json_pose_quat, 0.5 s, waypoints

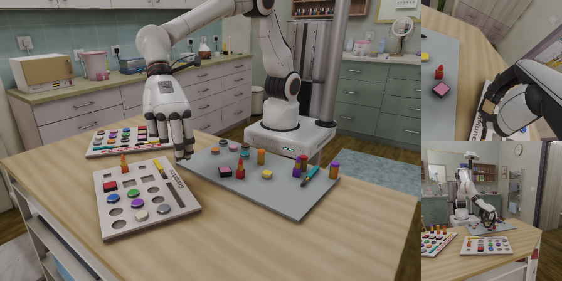R 676 27 106, -1 0 -100, 54 84 -1, 29, tips 21 41 176, 34 91 178, 9 91 178, -14 61 79, -31 60 72. Base. Camera 1120 524 421, -69 -60 -40, -65 76 -3
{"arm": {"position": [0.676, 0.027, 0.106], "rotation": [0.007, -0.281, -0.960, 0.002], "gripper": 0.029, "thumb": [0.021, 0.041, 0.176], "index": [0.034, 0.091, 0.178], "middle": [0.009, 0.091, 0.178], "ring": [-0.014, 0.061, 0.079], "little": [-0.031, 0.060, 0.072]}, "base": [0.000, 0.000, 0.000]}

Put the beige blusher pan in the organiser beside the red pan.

{"arm": {"position": [0.757, -0.048, 0.071], "rotation": [0.005, -0.227, -0.974, 0.004], "gripper": 0.015, "thumb": [0.022, 0.052, 0.173], "index": [0.033, 0.086, 0.177], "middle": [0.008, 0.085, 0.176], "ring": [-0.015, 0.061, 0.080], "little": [-0.030, 0.059, 0.072]}}
